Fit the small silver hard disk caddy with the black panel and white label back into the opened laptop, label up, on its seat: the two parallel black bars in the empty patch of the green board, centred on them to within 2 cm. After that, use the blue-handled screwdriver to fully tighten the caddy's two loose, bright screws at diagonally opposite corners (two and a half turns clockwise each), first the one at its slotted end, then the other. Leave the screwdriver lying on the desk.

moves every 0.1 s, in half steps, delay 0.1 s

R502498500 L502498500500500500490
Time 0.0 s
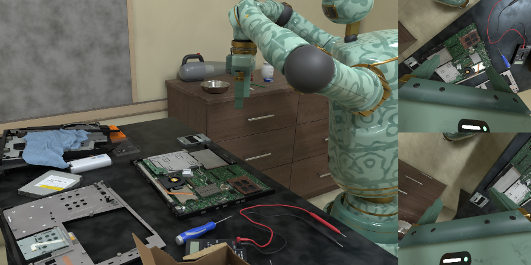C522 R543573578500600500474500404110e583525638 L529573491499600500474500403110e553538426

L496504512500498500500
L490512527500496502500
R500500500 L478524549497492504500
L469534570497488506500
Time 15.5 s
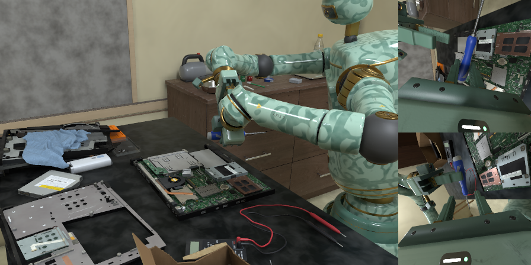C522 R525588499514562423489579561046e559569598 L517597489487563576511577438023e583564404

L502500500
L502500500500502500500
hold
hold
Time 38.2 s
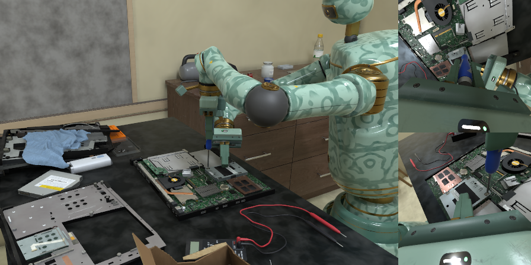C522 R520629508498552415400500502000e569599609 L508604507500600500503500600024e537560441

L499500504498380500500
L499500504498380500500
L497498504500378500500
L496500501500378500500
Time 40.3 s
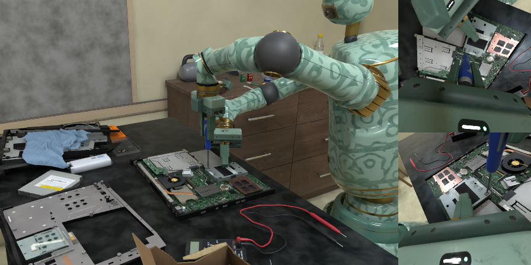C522 R520629508498552415400500502000e568599609 L506604506500600500553500415024e541534444

L500506500
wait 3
L500504500
L500506500
L500510500500504500500
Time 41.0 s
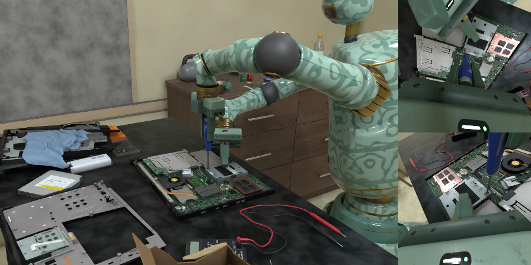C522 R521629508498552415400499502000e568599609 L506605506500600500553500415024e541534444

L500510500500520498500
L500510500500542498500
L500510502500576500500
L502510502502602500500
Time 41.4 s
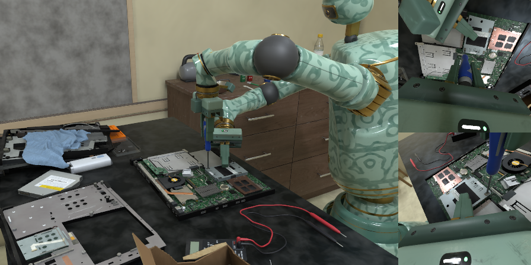C522 R521629508498552415400499502000e568599609 L506605506500600500534500406024e540536444

L502510502502616498500
L502510502500618498500
L504510503500618498500
L504510503500620500500
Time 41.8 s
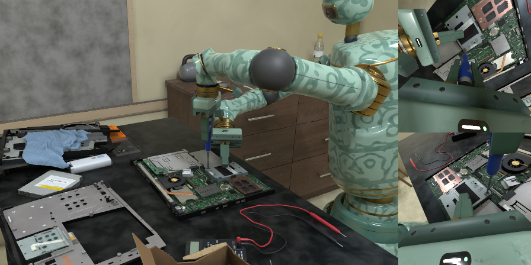C522 R521629508498552415400500502000e568599609 L506605507499600500455500411024e539542443

L506510501502620498500
L504510501500620498500
L506510501500620498500
L506510499500620498500
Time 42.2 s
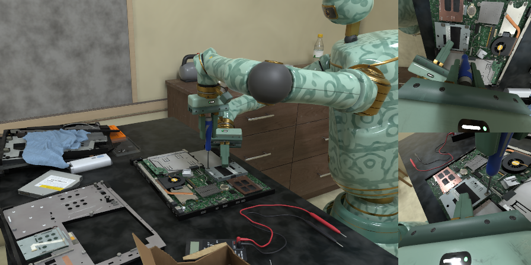C522 R521629508498552415400499502000e568599609 L507605508499600500403499476024e538548442

L507510497500618498500
L505510497500618498500
L505510497500618498500
L503510496500618498500
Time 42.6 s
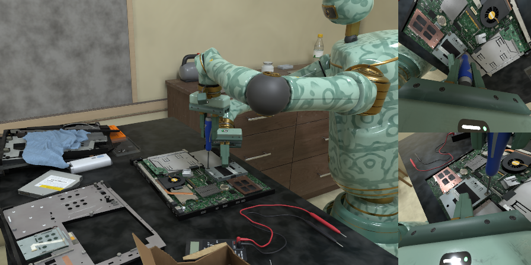C522 R521629508498552415400499502000e568599609 L508605507499600500417499556024e537554441

L503510494500620500500
L503510494500620500500
L501510494500620500500
L499510494500618498500
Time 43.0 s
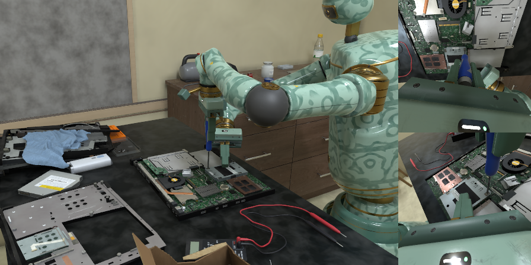C522 R521629508498552415400499502000e568599609 L508605507499600500488500599024e537560441

L499510494500618498500
L499510494500618500500
L499510496500620500500
L497510495500620500500
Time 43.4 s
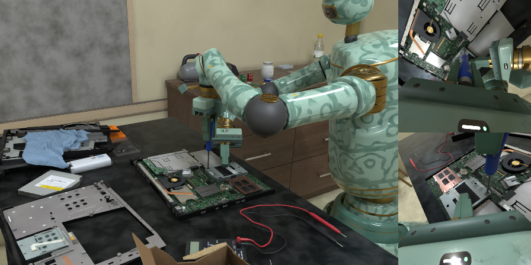C522 R521629508498552415400499502000e568599609 L508606506499600500567500574024e537566441

L497510495500618500500
L496508497500610500500
L498500498
L500492498500504498500
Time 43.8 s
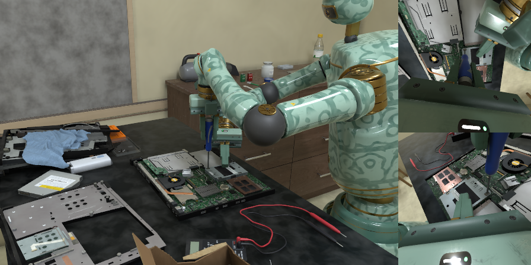C522 R521629508498552415400500502000e568599609 L507605505499600500600501505024e536573443

L502492500500444498500
L504494503498402500500
L504498503498384500500
L504498503500380500500
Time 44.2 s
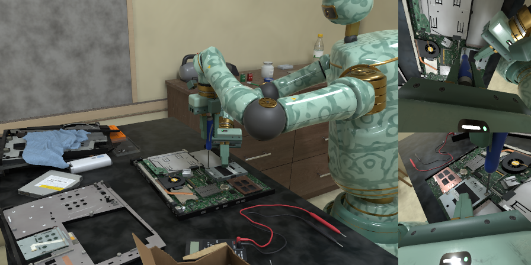C522 R520629508498552415400500502000e568599609 L508604506500600500587500550024e536569442

L502498502500380500500
L502500502498378500500
L501500504498378500500
L499500504500378500500
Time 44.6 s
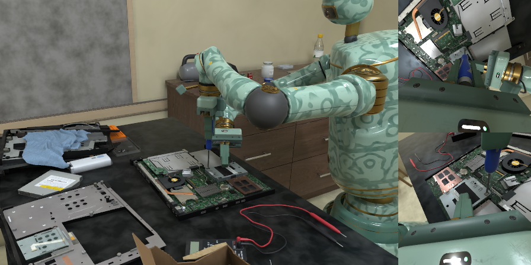C522 R520629508498552415400500502000e568599609 L508604506500600500518500598024e537562441

L499498504500378500500
L499500504500380498500
L499500504498380498500
L497500504498380500500
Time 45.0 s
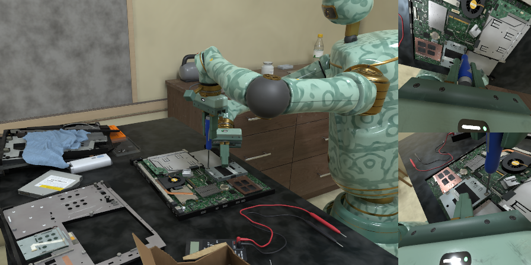C522 R520629508498552415400500502000e568599609 L508605507500600500435500576024e537556441

L496498501498378500500
L496498501500378500500
L496500499500378500500
L496500499498378500500
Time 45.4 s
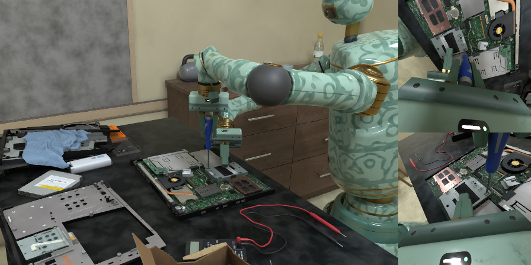C522 R520629508498552415400500502000e568599609 L507604507500600500400500499024e537549442

L496500497498380498500
L496498497500380498500
L499500496500378500500
L499500496498378500500e508464503
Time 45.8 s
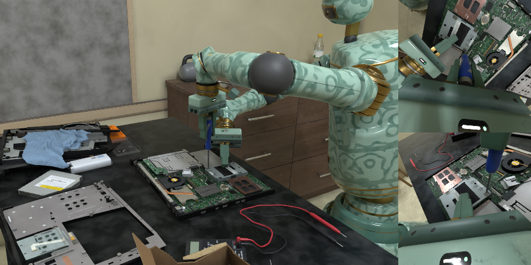C522 R520629508498552415400500502000e568599609 L506604507500600500437500422024e538544443

L498500498498380500500
L498498498500386500500
L501500496500428500500
L500500498500472500500
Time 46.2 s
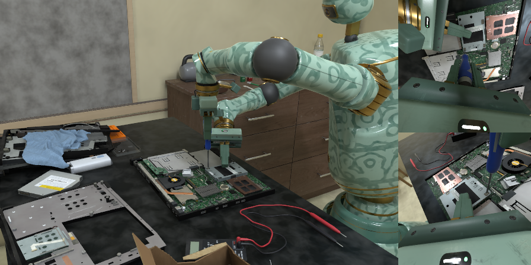C522 R521629508498552415400500502000e569599609 L506604506500600500514500401024e540537444

hold
hold
L500502500
L498506500
hold
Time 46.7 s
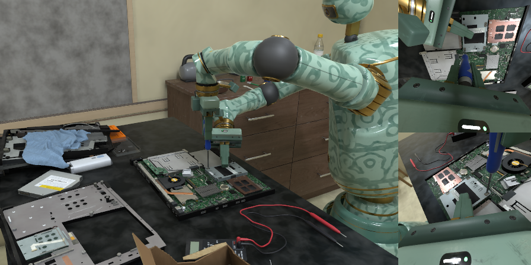C522 R520629508498552415400500502000e569599609 L506605506500600500519500402024e540536444

hold
hold
L502500500
L504500503
hold
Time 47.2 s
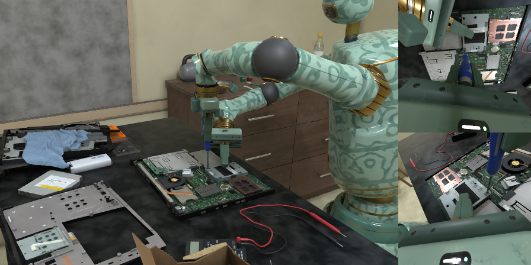C522 R520629508498552415400500502000e569599609 L506605506500600500519500402024e540536444

L500502500
L500506500
L500508500500502500500
L500510500500520500500
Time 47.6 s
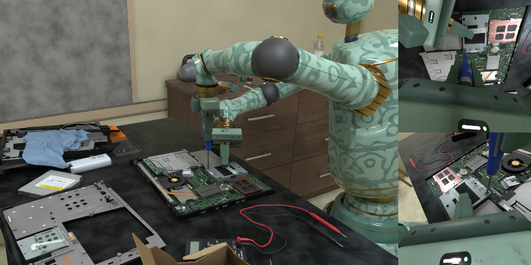C522 R521629508498552415400500502000e569599609 L506605506500600500519500402024e540537444

L500510500500544500500
L502510500502576500500
L502510502502604500500
L502510502500618498500
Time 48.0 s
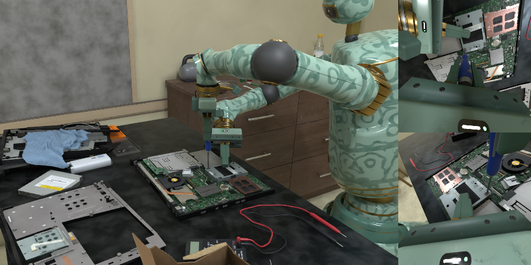C522 R521629508498552415400500502000e569599609 L506605507499600500488500401024e539539444

L502510502500620498500
L504508501500620500500
L504508501502622500500e497528491
L504510499500622498500
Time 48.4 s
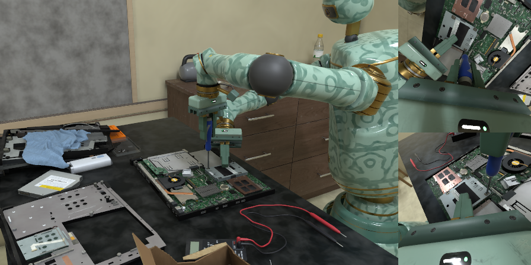C522 R521629508498552415400500502000e569599609 L507605508499600500418499443024e538545443

L504508499500622498500
L505508497500622500500
L505508497502620500500
L503508496500620500500
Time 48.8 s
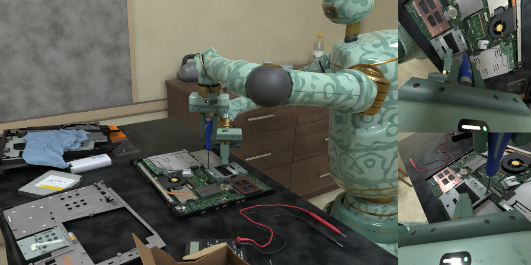C522 R521629508498552415400500502000e569599609 L507605508500600500403500526024e537551442

L501508496500620500500
L501508494500620500500
L501508494502620500500
L499508494502620500500
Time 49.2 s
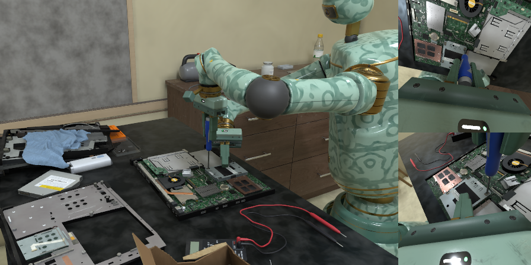C522 R521629508498552415400499502000e569599609 L508605507500600500457500590024e537557441

L499508494500620500500
L497508495500620500500
L497508495502620500500
L497508495502620500500
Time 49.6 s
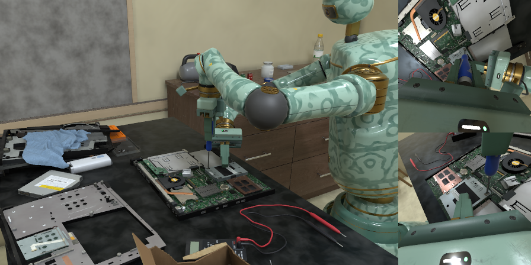C522 R521629508498552415400499502000e569599609 L508605506500600499540500592024e536563441

L496508497502612502500
L498500498502564500500
L498492500502514500500
L500490500502492500500
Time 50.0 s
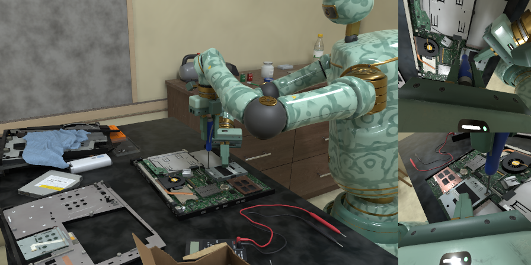C522 R521629508498552415400500502000e569599609 L508605506500600500590500544024e536568442

hold
hold
hold
L500502500498454500500
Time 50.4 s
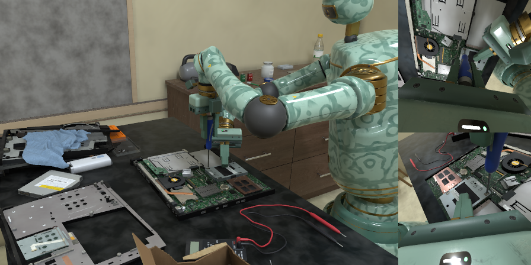C522 R520629508498552415400500502000e569599609 L508604506500600500588500547024e536567442

L500502500498408500500
L502500500498386500500
L502500502500384500500
L502500502500384500500
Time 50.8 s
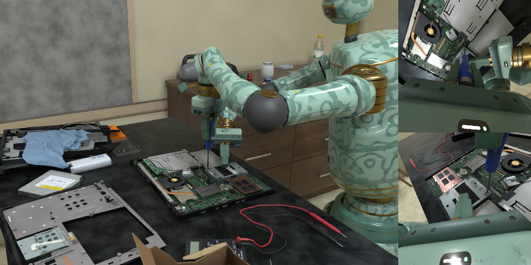C522 R520629508498552415400500502000e569599609 L508605506500600500553500585024e537563441

L499500504500386500500
L499498504498384498500
L499500504498392498500
L500500502500430500500
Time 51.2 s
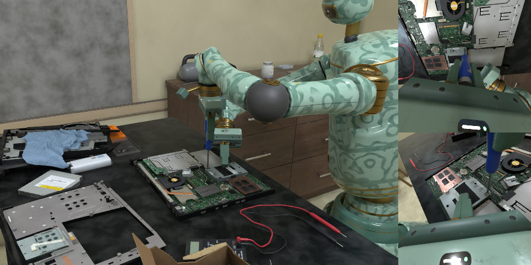C522 R520629508498552415400500502000e569599609 L508605507500600500472500596024e537557441

hold
L500498500500496500500
hold
hold
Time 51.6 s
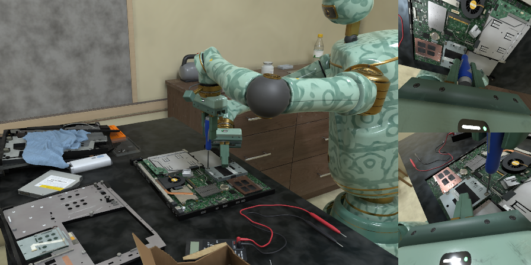C522 R520629508498552415400500502000e569599609 L508605507500600500444500583024e537555441

L502502500
L502506500
hold
hold
